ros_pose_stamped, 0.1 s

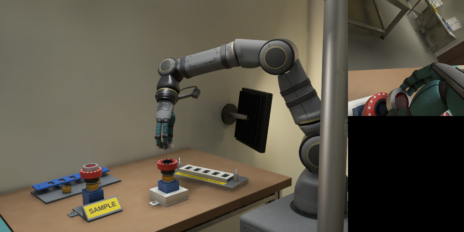R 367 267 169, 1 -1 -100, -57 82 -1, 32, tips 14 17 105, 19 61 105, 4 62 105. Base. Camera -455 858 428, 78 -59 -18, -61 -79 -4
pose: {position: {x: 0.3667, y: 0.2669, z: 0.1685}, orientation: {x: -0.298, y: 0.955, z: -0.004, w: 0.004}}
gripper: {position: 0.0321}
thumb: {thumb_x: 0.0140, thumb_y: 0.0169, thumb_z: 0.1046}
index: {index_x: 0.0188, index_y: 0.0611, index_z: 0.1054}
middle: {middle_x: 0.0038, middle_y: 0.0621, middle_z: 0.1051}
base: {forward: 0.0000, left: 0.0000, turn_left: 0.000}

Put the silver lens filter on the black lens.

pose: {position: {x: 0.3674, y: 0.2662, z: 0.1630}, orientation: {x: -0.531, y: 0.847, z: 0.000, w: -0.001}}
gripper: {position: 0.0176}
thumb: {thumb_x: 0.0158, thumb_y: 0.0380, thumb_z: 0.0995}
index: {index_x: 0.0177, index_y: 0.0476, index_z: 0.1023}
middle: {middle_x: 0.0041, middle_y: 0.0545, middle_z: 0.1031}
base: {forward: 0.0001, left: 0.0000, turn_left: 0.000}
